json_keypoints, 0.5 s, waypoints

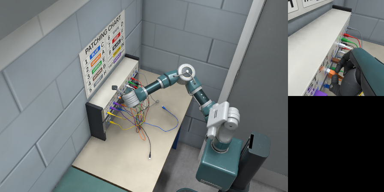R 642 -169 206, 50 -3 -87, 1 -100 5, 0, tips 18 35 107, 18 56 108, 6 45 63, -10 43 56, -22 42 51. Base. Camera 146 774 1345, 25 -65 -72, -92 -39 4
{"arm": {"points": [582.3, -165.0, 309.5, 642.0, -159.1, 205.1, 642.3, -179.3, 206.0], "thumb": [18.4, 35.5, 106.7], "index": [18.5, 56.0, 108.2], "middle": [6.0, 45.3, 62.7], "ring": [-10.1, 43.4, 55.8], "little": [-21.9, 41.8, 51.0]}, "base": [0.0, 0.0, 0.000]}

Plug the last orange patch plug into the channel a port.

{"arm": {"points": [584.1, -166.9, 313.7, 643.9, -160.7, 209.3, 644.2, -181.0, 210.3], "thumb": [20.4, 50.4, 97.7], "index": [21.5, 43.0, 100.1], "middle": [6.0, 45.1, 63.4], "ring": [-10.2, 43.0, 55.7], "little": [-21.3, 40.9, 51.6]}}
